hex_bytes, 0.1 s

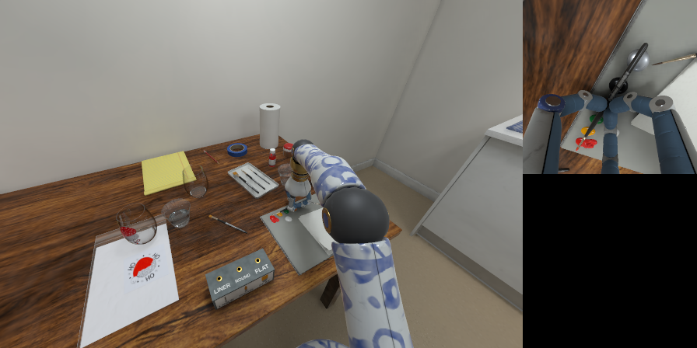R 131 565 525, 0 100 0, 47 0 -88, 4, tips 0 -13 133, 7 4 133, -7 5 133. Base. Camera 579, 0 61 79, 100 0 0

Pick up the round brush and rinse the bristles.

7FD7FE795800800800FFF80080080080080080080F7FC7EF800800800
